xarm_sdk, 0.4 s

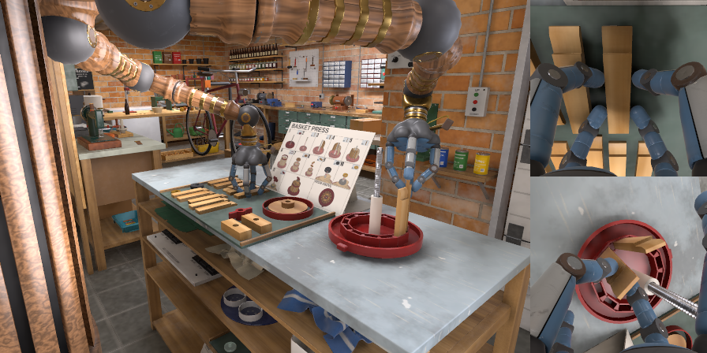R 741 -278 163, -43 -22 -88, -44 90 -1, 8, tips 0 -15 178, 117 0 177, 0 13 179, -116 0 177. L 661 310 27, 1 0 -100, 67 -75 0, 53, tips 0 36 179, 37 0 179, 0 -36 179, -36 0 179. Base. Camera -117 -721 439, 61 74 -27, 77 -64 -2
right.set_servo_cartesian([741.3, -278.2, 163.3, -179.5, -28.7, -153.8])
right.set_gripper_position(36)
right.move_thumb(0.0, -14.7, 178.0)
right.move_index(116.8, 0.0, 176.8)
right.move_middle(0.3, 13.2, 178.5)
right.move_ring(-115.6, 0.0, 177.4)
left.set_servo_cartesian([660.9, 309.7, 26.9, 179.8, -0.3, 41.7])
left.set_gripper_position(229)
left.move_thumb(0.0, 36.3, 178.8)
left.move_index(36.8, -0.1, 178.6)
left.move_middle(-0.3, -36.1, 179.0)
left.move_ring(-36.5, -0.2, 178.7)
base.move(0.0, 0.0, 0.0)

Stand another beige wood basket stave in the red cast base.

right.set_servo_cartesian([725.5, -287.0, 154.1, -179.8, -20.9, -153.6])
right.set_gripper_position(0)
right.move_thumb(0.0, -3.2, 171.3)
right.move_index(116.6, 0.0, 176.8)
right.move_middle(0.2, -4.5, 167.8)
right.move_ring(-115.2, 0.0, 177.5)
left.set_servo_cartesian([659.8, 308.8, 27.0, 179.7, -0.3, 41.7])
left.set_gripper_position(130)
left.move_thumb(0.0, 26.9, 175.4)
left.move_index(24.0, 0.4, 174.0)
left.move_middle(-0.3, -22.6, 173.6)
left.move_ring(-23.9, -0.4, 174.0)
